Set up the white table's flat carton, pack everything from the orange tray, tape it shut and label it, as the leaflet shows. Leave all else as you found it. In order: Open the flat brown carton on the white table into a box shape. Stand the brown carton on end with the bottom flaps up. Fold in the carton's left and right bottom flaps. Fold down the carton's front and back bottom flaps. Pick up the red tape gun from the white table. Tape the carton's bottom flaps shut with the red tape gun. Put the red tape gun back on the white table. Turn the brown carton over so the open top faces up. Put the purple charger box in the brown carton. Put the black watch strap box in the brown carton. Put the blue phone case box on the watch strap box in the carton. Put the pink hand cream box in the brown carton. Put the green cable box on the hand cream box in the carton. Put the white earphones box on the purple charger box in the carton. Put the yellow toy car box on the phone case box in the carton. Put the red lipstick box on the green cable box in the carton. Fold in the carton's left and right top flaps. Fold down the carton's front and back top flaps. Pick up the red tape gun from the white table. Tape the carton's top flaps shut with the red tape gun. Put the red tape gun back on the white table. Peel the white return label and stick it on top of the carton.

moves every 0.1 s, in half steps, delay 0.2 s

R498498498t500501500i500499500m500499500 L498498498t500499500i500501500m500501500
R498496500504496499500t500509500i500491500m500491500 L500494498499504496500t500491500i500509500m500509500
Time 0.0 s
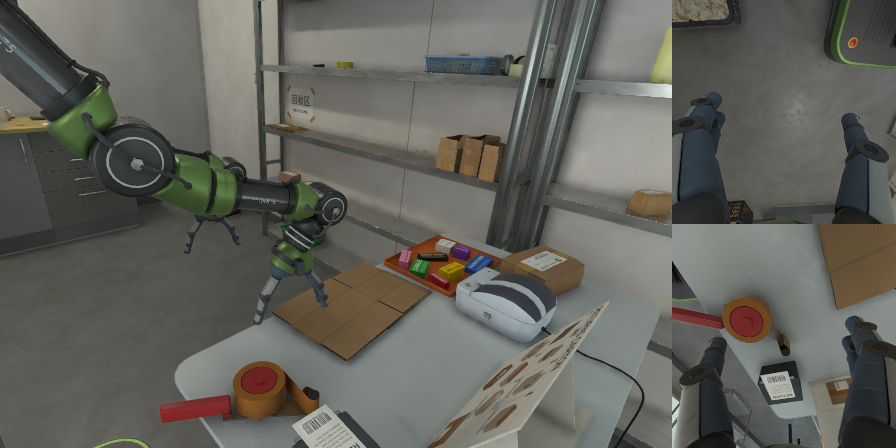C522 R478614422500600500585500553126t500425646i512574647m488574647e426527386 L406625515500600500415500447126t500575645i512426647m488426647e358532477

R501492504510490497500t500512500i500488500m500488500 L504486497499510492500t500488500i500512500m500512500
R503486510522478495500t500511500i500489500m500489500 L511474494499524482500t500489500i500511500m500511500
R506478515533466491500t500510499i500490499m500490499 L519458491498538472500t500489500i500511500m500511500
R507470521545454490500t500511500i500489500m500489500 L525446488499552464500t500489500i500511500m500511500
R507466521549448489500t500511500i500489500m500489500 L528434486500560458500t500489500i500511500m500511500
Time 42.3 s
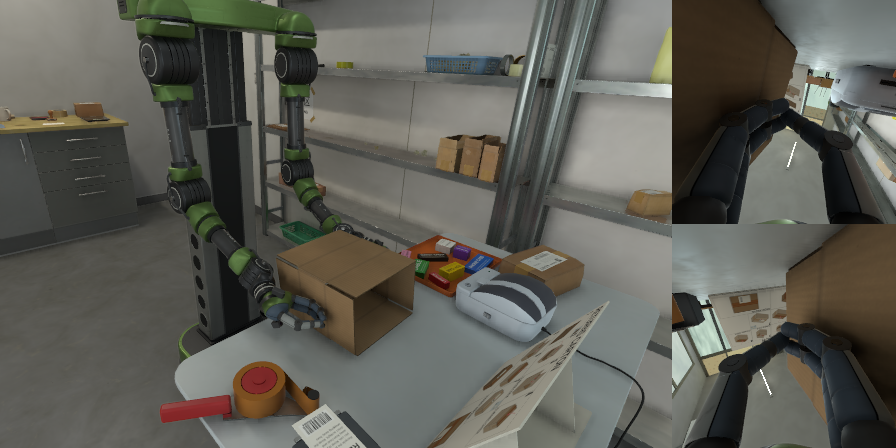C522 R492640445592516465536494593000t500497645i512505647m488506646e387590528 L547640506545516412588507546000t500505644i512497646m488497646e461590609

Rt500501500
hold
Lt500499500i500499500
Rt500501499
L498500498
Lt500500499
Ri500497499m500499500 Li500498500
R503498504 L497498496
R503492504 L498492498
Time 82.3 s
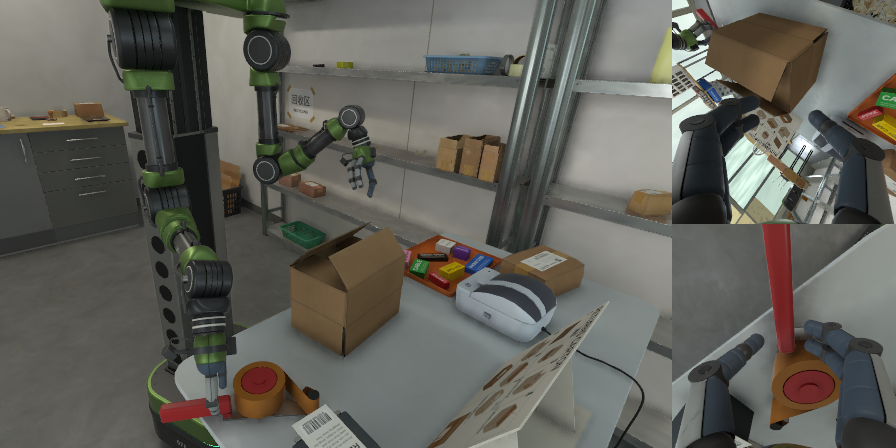C522 R444648393500600500476500597045t500469646i512530646m488531646e392580480 L521582536501572431560555558054t500536645i512465646m488465647e440580582

hold
hold
R500500500
Rt500504500i500496500m500497500
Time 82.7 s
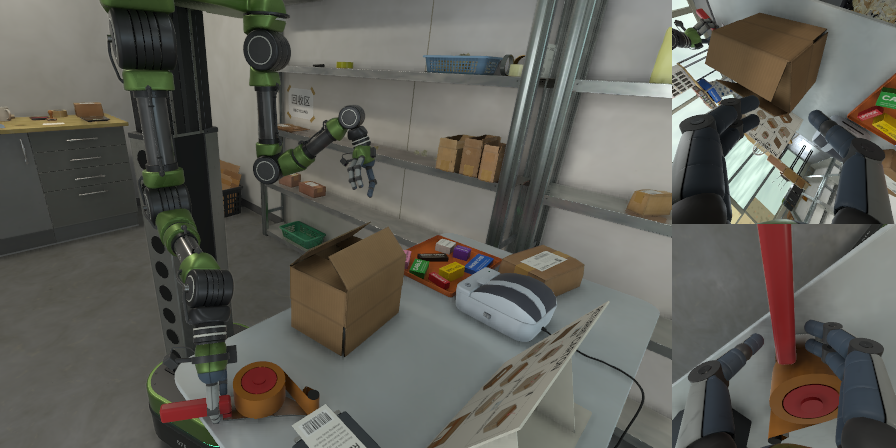C522 R444652393500600500476500597045t500468646i512530646m488531646e392580480 L521582536501572431560555558054t500536645i512465646m488465647e440580582

Rt500505500i500495500m500496500
Rt500505500
Rt500505500i500495500m500496500
Rt500505500i500495500m500496500
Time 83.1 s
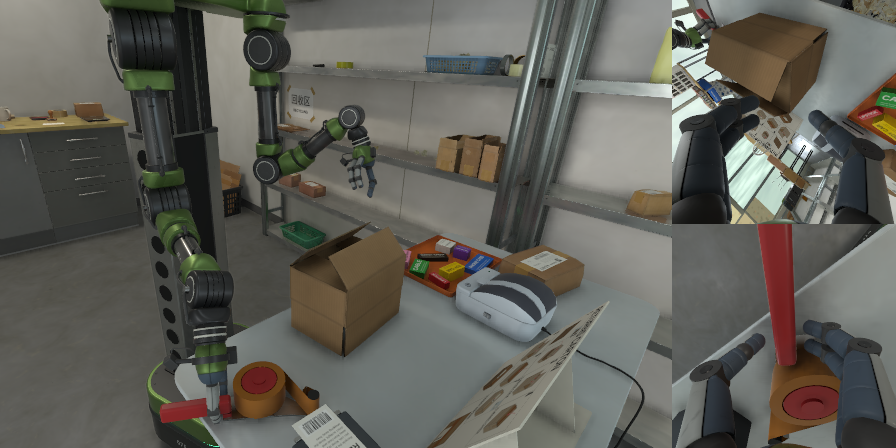C522 R444652393500600500476500597039t500472646i512527646m488529646e392580480 L521582536501572431560555558054t500536645i512465646m488465647e440580582

Rt500505500m500496500
Rt500505500i500495500m500496501
Rt500505500i500496500m500496501
Rt500505500i500496500m500496500
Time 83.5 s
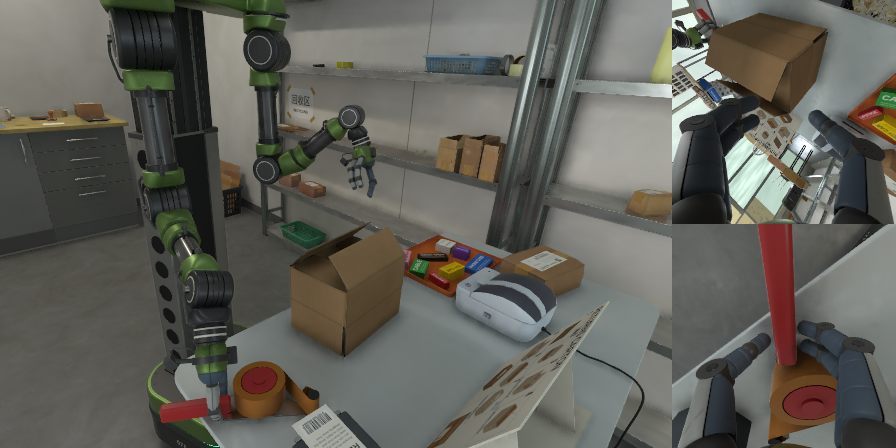C522 R444652393500600500476500597028t500478646i512522646m488524646e392580480 L521582536501572431560555558054t500536645i512465646m488465647e440580582

Rt500505500i500495500m500495500
Rt500505500m500494500
Rt500500499i500501500
Rt500502499i500498499m500499499
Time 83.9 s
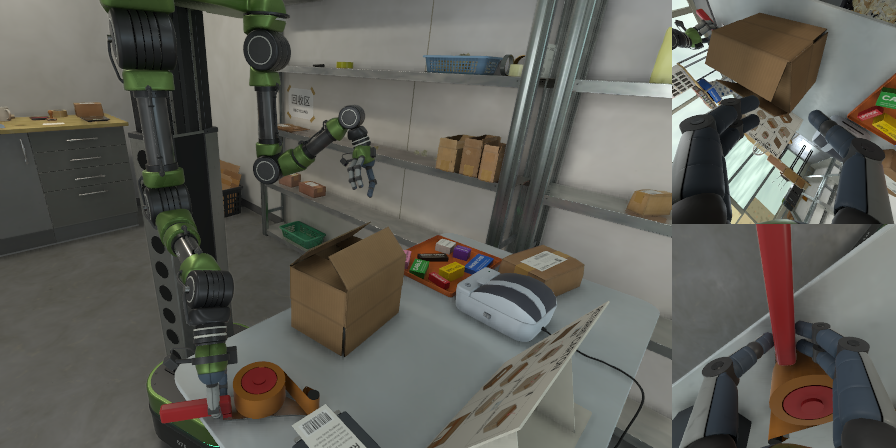C522 R444652393500600500476500597020t500482646i512519647m488520647e392580480 L521582536501572431560555558054t500536645i512465646m488465647e440580582

Rt500514494i500489496m500491496
Rt500526487i500480492m500482492
Rt500532481i500474488m500476489
Rt500531483
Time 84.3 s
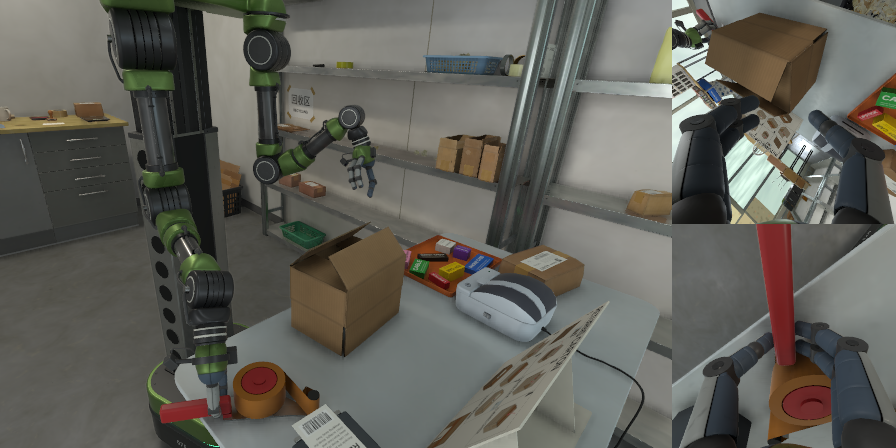C522 R444652393500600500476500597017t500484645i512518646m488518646e392580480 L521582536501572431560555558054t500536645i512465646m488465647e440580582

Rt500529484
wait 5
R501498504
hold
hold
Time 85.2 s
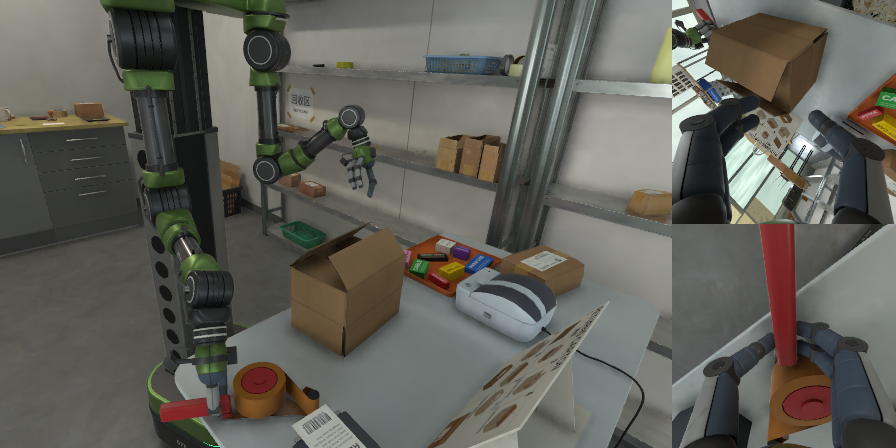C522 R444652393500600500476500597015t500485644i512518646m488518646e392580480 L521582536501572431560555558054t500536645i512465646m488465647e440580582

R498498502
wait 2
R502490502499500504500
R507478503496500513500
R515456504493500525500
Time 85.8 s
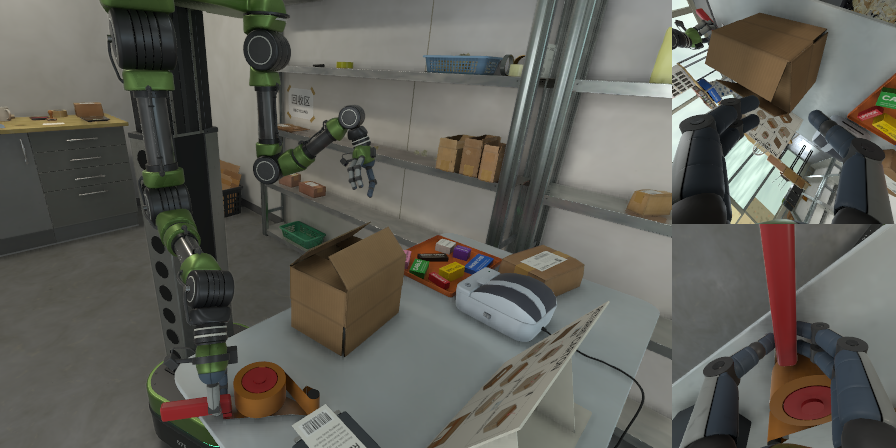C522 R444652393500600500476500597015t500485644i512518646m488518646e392580480 L521582536501572431560555558054t500536645i512465646m488465647e440580582

R523438507491500536500
R532424510488500546500
R540416513487500550500t500528485m500474488
R546414514487500552500
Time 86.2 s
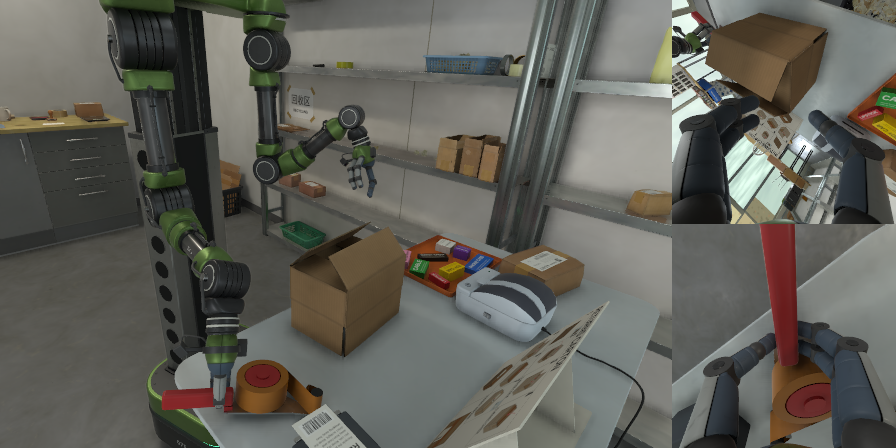C522 R447645394483598496476500597015t500486644i512518646m488518646e395580477 L521582536501572431560555558054t500536645i512465646m488465647e440580582

R551416515487500554500
R557420516487500554500
R561426518487502554500
R567430519487502554500
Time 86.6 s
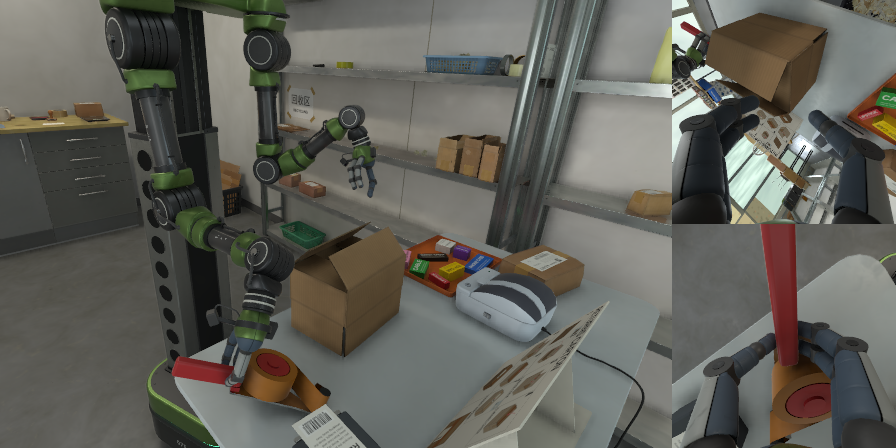C522 R453633395459591489475500597015t500486644i512518646m488518646e402579473 L521582536501572431560555558054t500536645i512465646m488465647e440580582

R571436518487502552500t500527486i500473487
R574440520487500552500
R575442520489500550500 L498498502
R570440520488500546500
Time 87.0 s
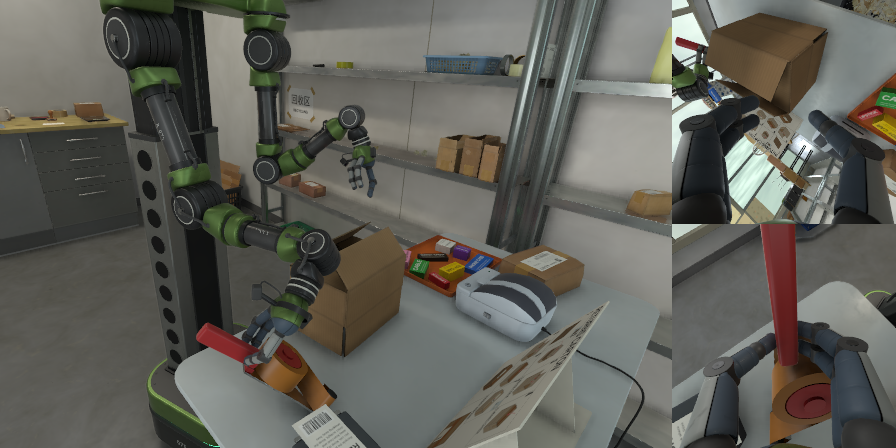C522 R464621398432571483476500597015t500486644i512518646m488518646e422573466 L521582536501572431560555558054t500536645i512465646m488465647e440580582

R563434519490500542500
R551428515493500533500
R540424513495500525500
R527434508496502517500
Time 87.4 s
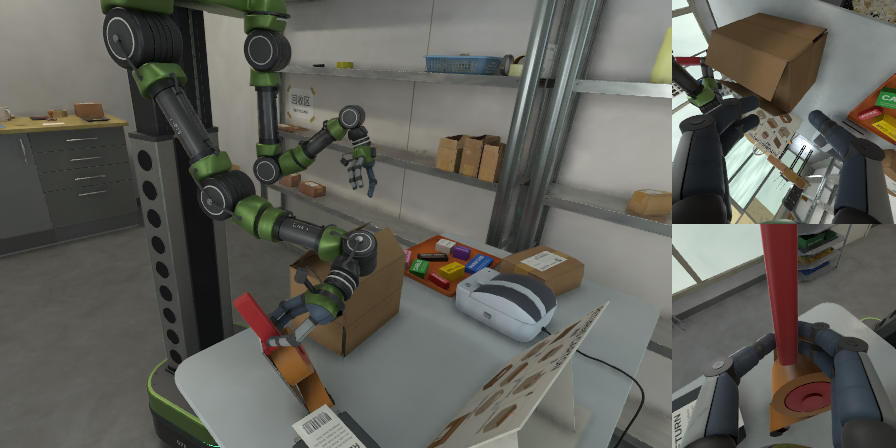C522 R474612400417551479476500597015t500486644i512518646m488518647e439564463 L521582536501572431560555558054t500536645i512465646m488465647e440580582

R517450508
R509470505499500506500
hold
hold
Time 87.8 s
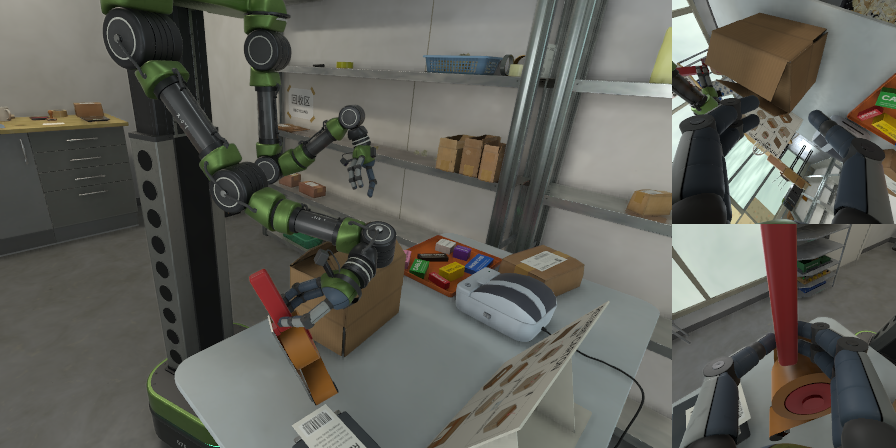C522 R478603401413545479476500597015t500486644i512518646m488518646e443561462 L521582536501572431560555558054t500536645i512465646m488465647e440580582

hold
hold
hold
hold
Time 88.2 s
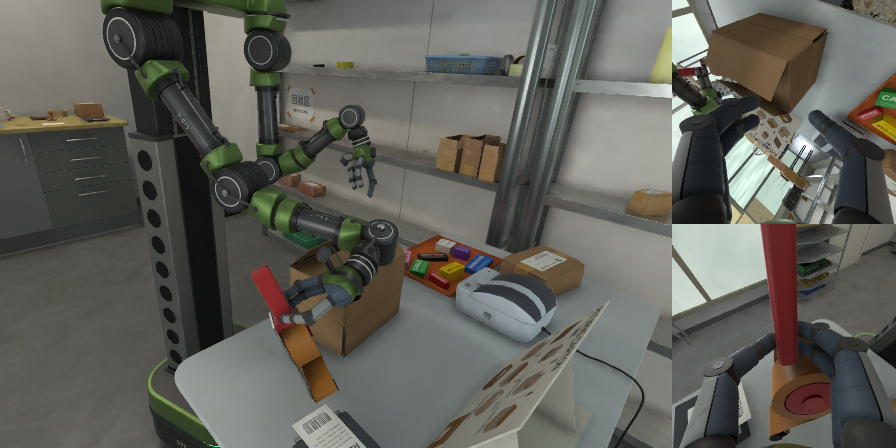C522 R478602402413544478476500597015t500486644i512518646m488518646e444560462 L521582536501572431560555558054t500536645i512465646m488465647e440580582

R498498500
hold
Rt500526487m500474487
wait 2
B498503497
B495511488
B489523475
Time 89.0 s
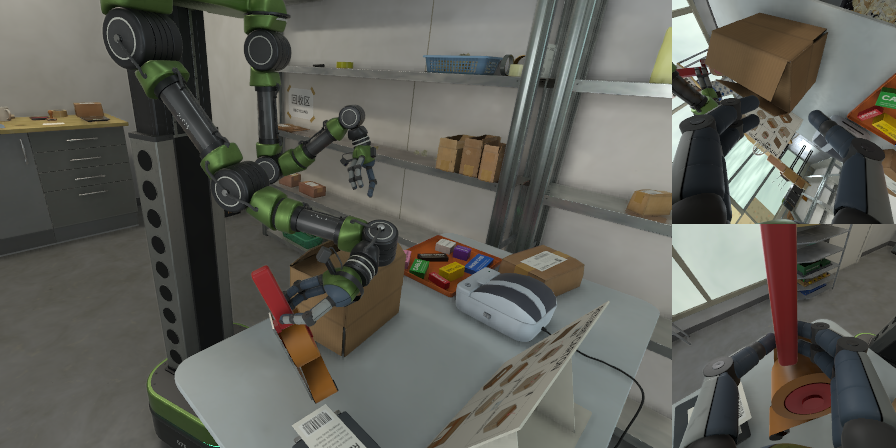C522 R478603401413544478476500597015t500486644i512518646m488518646e444560462 L521582536501572431560555558054t500536645i512465646m488465647e440580582

B484534462
B479544452
B476552443
R499494504 B474558436
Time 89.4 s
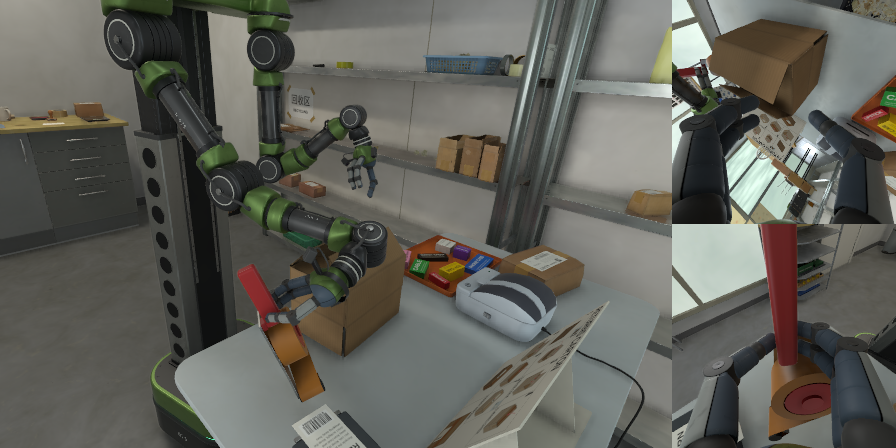C522 R469603405411544484482499598015t500486644i512518646m488518646e439560468 L520582536497573431564554555054t500536645i512465646m488465647e443580588

B473561432
B473562432
B474559435
B476554440
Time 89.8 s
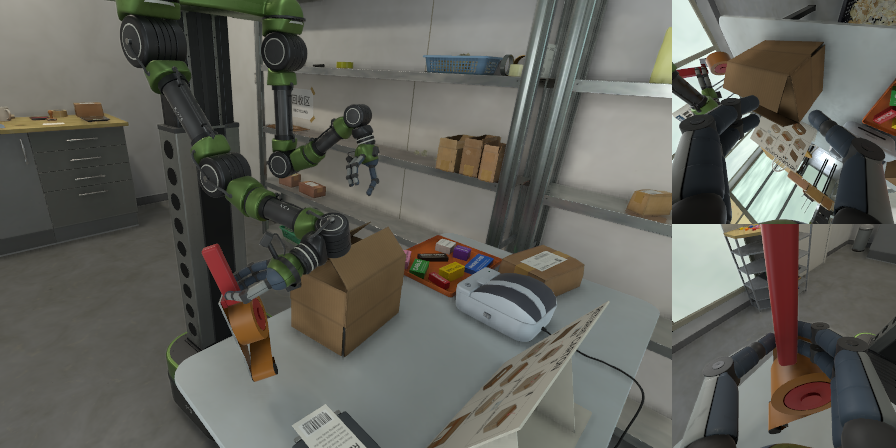C522 R443602423410544502502500600015t500485644i512518646m488518646e425560493 L519581541483572433573555541054t500536645i512465646m488465647e456580609

B479547447
B482538457
B487527469
B492515482
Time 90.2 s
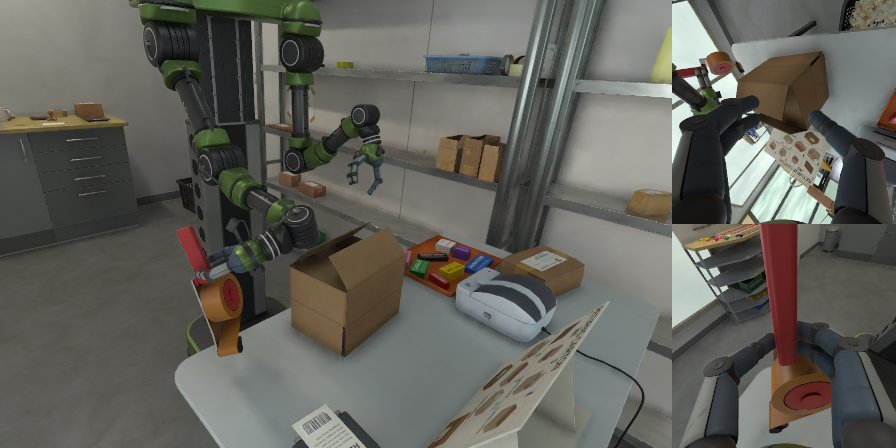C522 R425602441412544517519500598015t500485644i512518646m488518646e419560511 L520582545472572437579555528054t500536645i512465646m488465647e467580621

hold
hold
hold
hold
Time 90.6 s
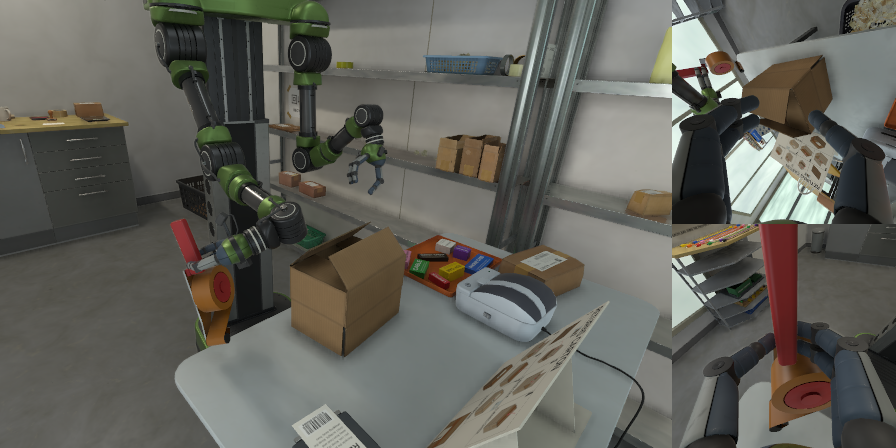C522 R420602446412544521523500597015t500485644i512518646m488517646e418560515 L520582545469572438580555524054t500536645i512465646m488465647e470580623

hold
hold
hold
hold
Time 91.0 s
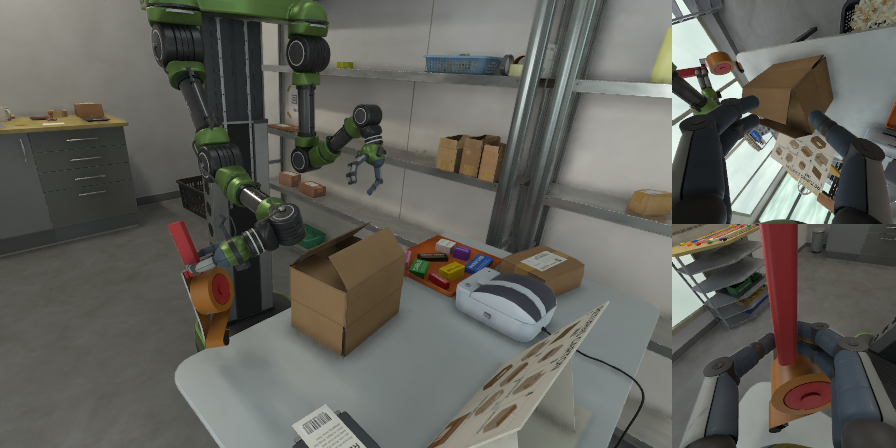C522 R420602445413544521523500597015t500485644i512518646m488517646e417560515 L520582545469572438580555524054t500536645i512465646m488465647e469580623

hold
R502494502497504490500 L498500488499506496500
R508488501493510479500 L498500472497514492500
R518480501485518462500 L500502439496530486500
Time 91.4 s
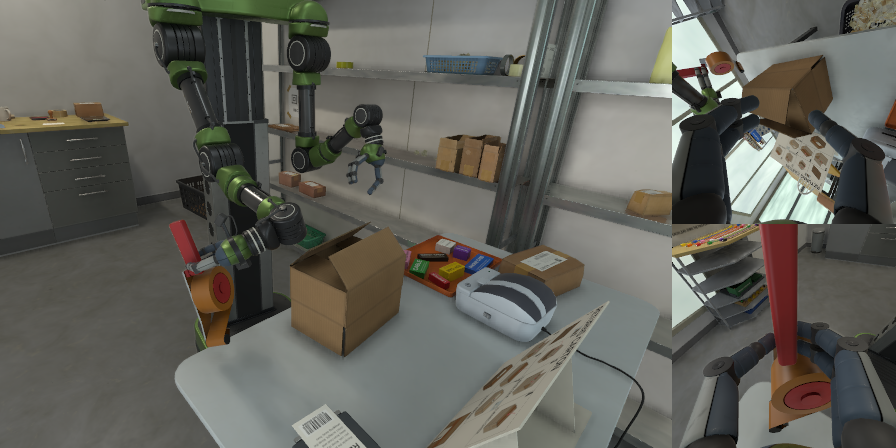C522 R420602445413544521523500597015t500485644i512518646m488517646e417560515 L520582545469572438580555524054t500536645i512465646m488465647e470580623

R526474500478524447500 L500504411493544479500
R532470499475528435500 L500504385492558473500
R534468499474532431500 L498504371490564469500
R532466499474534429500 L499502363490568469500
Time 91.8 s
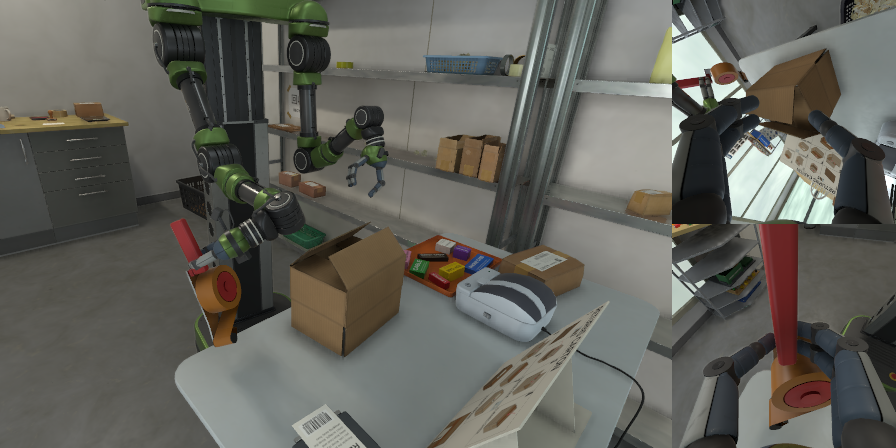C522 R423601445422558524531502595015t500485644i512518646m488518646e416561515 L520582538466573441586550513054t500536645i512465646m488465647e473580619

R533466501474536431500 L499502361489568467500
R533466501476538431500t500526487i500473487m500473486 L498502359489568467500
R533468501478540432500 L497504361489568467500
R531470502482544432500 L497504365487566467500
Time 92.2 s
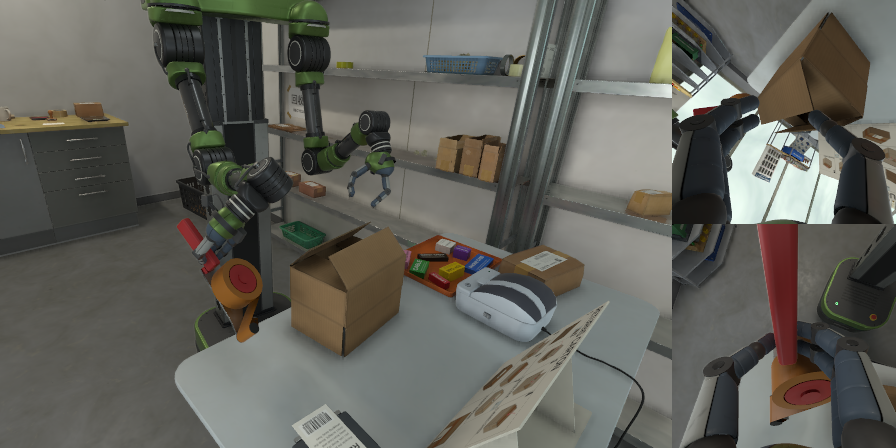C522 R429597445454585524548501588015t500485644i512518646m488518646e412563516 L520583517459577451591535479054t500536645i512465646m488465647e482578607

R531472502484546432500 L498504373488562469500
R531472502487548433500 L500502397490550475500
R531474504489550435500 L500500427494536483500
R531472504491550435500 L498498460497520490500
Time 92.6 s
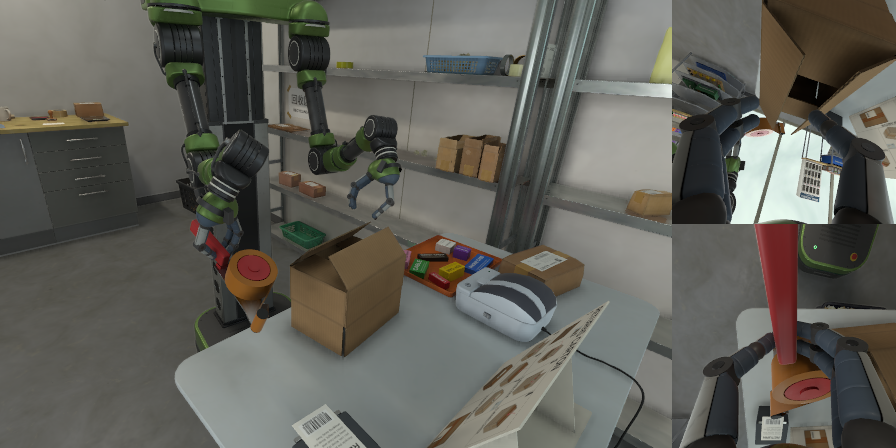C522 R436593445498598519567487573015t500485644i512517646m488517646e405566517 L519584493457583464579516442054t500536645i512465646m488465647e489572589

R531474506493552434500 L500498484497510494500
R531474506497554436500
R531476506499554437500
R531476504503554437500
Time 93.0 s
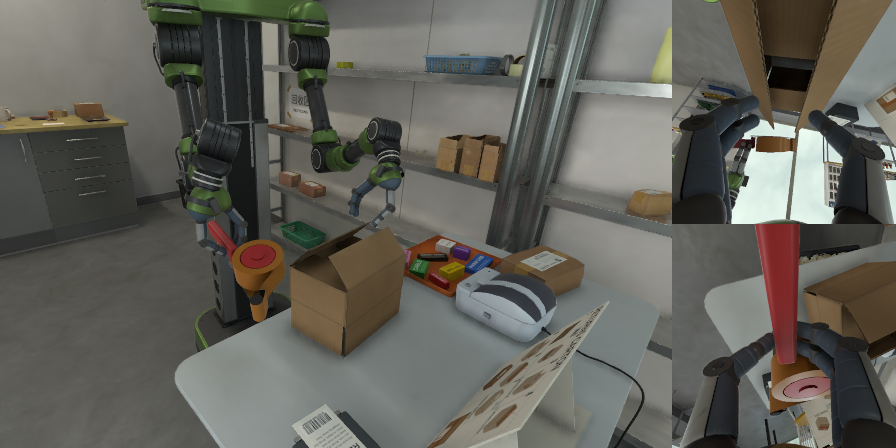C522 R442590445536593509576465554015t500484645i512517645m488517646e399569520 L519584486457585468572511432054t500536645i512465646m488465647e491570585

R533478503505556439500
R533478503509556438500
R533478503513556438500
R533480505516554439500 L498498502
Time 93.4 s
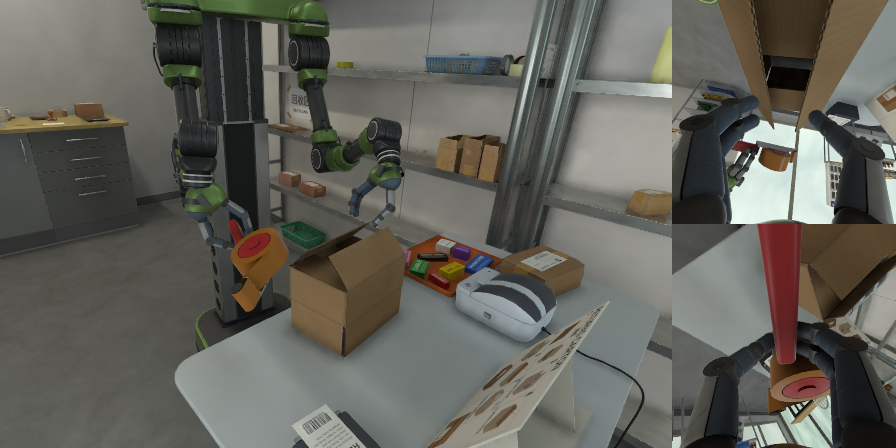C522 R448586445565576496573439530015t500484645i512517645m488517646e394573525 L519585486458585468572510432054t500536645i512465646m488465647e491570585

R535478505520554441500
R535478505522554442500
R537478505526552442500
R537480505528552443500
